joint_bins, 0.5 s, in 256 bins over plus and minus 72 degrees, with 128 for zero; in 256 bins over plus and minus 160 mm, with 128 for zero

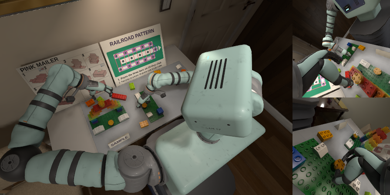R joints 56 31 -57 109 92 -86 12, 370 22 33, -2 -11 -99, -2 99 -11, 18, tips 15 18 90, 14 59 90, 5 38 53. L joints 77 81 -58 106 158 -91 -36, 423 226 228, 0 0 -100, 22 97 0, 61, tips 12 -2 104, 18 -76 105, 3 -77 105. Torso joints 252. Base. Camera 35 232 798, 42 -28 -86, -50 -86 4

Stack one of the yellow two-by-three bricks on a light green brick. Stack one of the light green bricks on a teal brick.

135 130 132 128 135 126 133 128 126 116 135 127 140 135 128 128 132 126 115 127 139 128 120 118 196 128 128 128 128 128 128 128 128 128 128 128 128 128
